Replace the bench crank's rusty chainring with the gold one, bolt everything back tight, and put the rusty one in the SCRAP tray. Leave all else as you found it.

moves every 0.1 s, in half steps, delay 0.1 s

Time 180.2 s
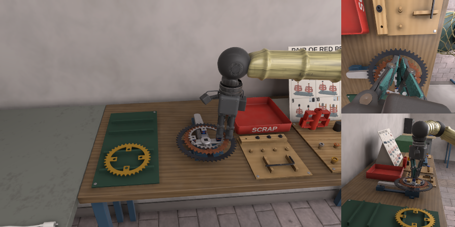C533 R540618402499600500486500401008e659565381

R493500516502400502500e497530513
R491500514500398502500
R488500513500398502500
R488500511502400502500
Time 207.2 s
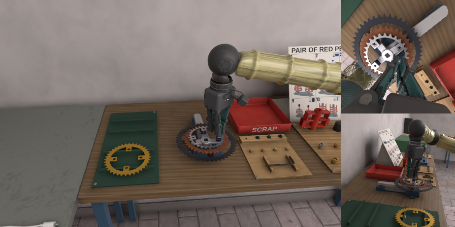C533 R534617405499600501572500569008e651581389

hold
hold
R502482500500502500500
R509466504500508500500
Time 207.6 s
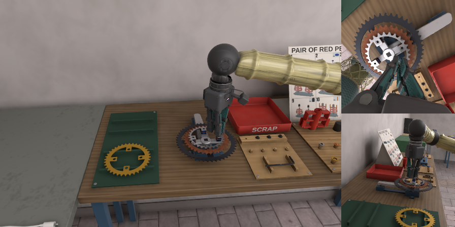C533 R534616405499600501568500573008e651581389

R534470515500524500500
R559488526500542500500
R586498539500560500500e572508474
R600500546500572500500e579510469
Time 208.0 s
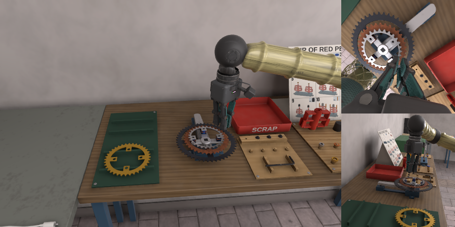C533 R541611408499600501580500560008e657578386

R595504543498568500500e573506468
R577510535500554498500e558506473
R545534521500534498500e536518486
R520558508500516498500
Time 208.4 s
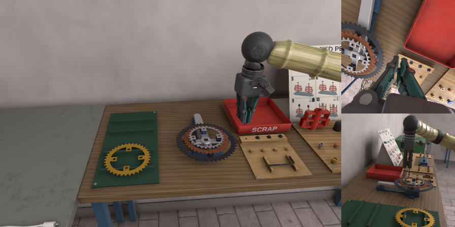C533 R561612417499600501599501516008e673581380

R505564503
R500556500
R500532498
hold
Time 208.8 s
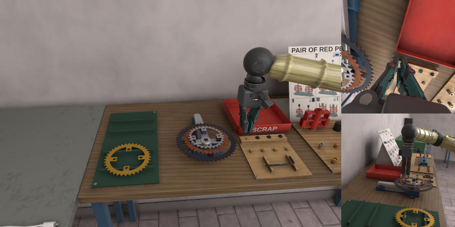C533 R563625419500600500600500508008e676586380

R498500498
hold
hold
hold
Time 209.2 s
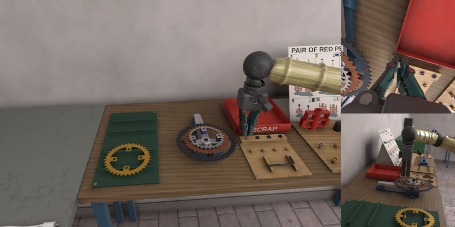C533 R563627418500600500600500509008e676586380

R500502500
R500506500
R500508500
R500510498
R498510498
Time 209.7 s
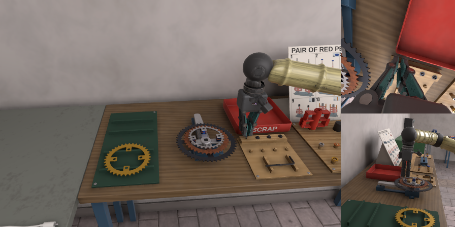C533 R563628419500600500600500509008e676587380

R498510500
R500510500
R500510500
R498506498
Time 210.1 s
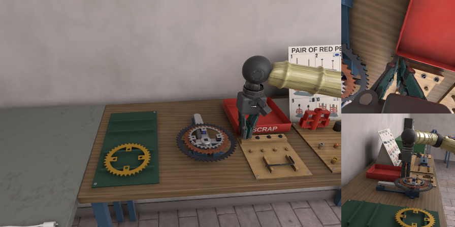C533 R563630419500600500600500509008e676588380

R498502498
hold
R500500500
hold
hold
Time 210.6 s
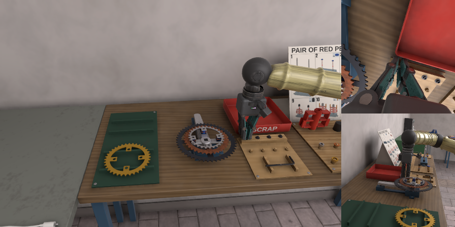C533 R563631419500600500600500509008e676588380

R500498500502500500510
R500496500500500500507
hold
R498494498
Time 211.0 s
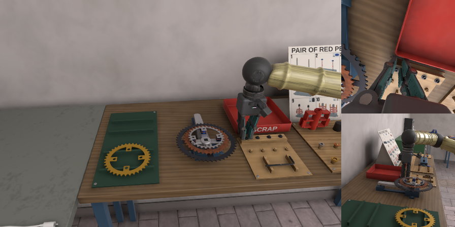C533 R563631419500600500600500509015e676588380

R498474498
R500450498e496484499
R498434498e494480499
R491434496500500500503
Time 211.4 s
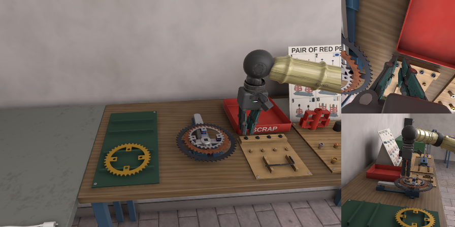C533 R563623418499600500600501509015e676586379

R467450489
R440472476500500500506
R411490468
R394496463502500500505e419482532
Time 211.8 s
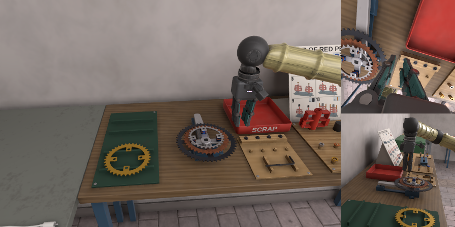C533 R554614415499600500600501509022e670580381

R387498459e407488534
R387500457500500500503
R389502458
R394500461
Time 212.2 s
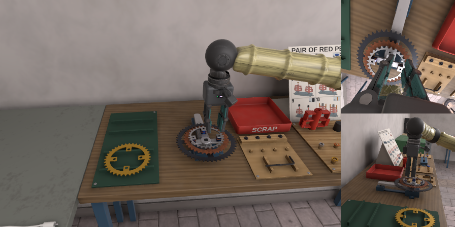C533 R530614406500600501600500509030e650576388

R420502472500500502500
R451504482
R480504492
R493502497500500502503
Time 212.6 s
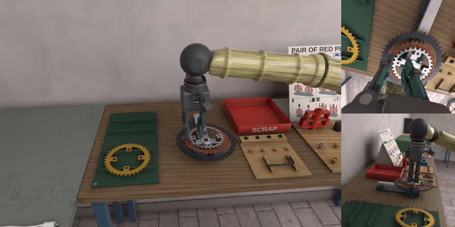C533 R514615400499600501600500509030e634573391

R500500500
hold
hold
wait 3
R502500500
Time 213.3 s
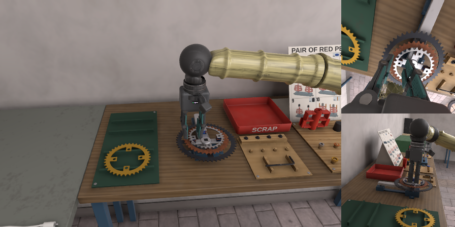C533 R514615400499600501600501509033e634573391

hold
hold
hold
hold
Re501480494
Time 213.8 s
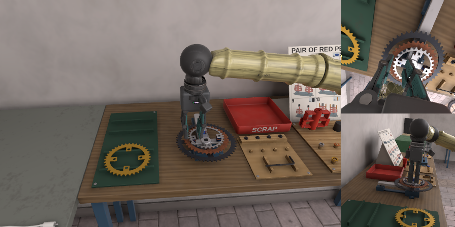C533 R514615400499600501600501509033e634574391

Re503456485
Re502442479
Re501440477
Re499440476
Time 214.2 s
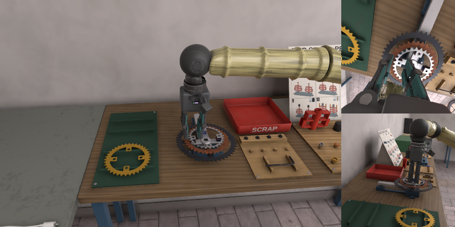C533 R514615400499600501600501509033e634566388

Re497440474
Re497442474
Re494444473
R500500500e492444471
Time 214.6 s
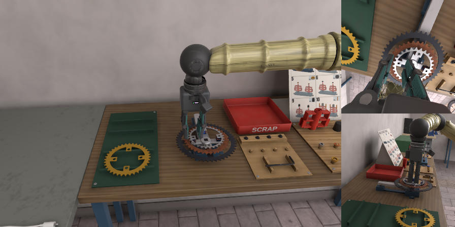C533 R514615400499600501600501509033e634553383

Re489444470
Re487446470
hold
Re496486493
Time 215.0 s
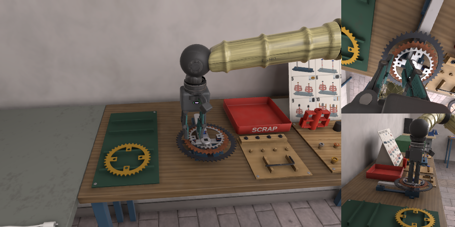C533 R514615400499600501600501509033e632541377

hold
hold
hold
hold
R500516500
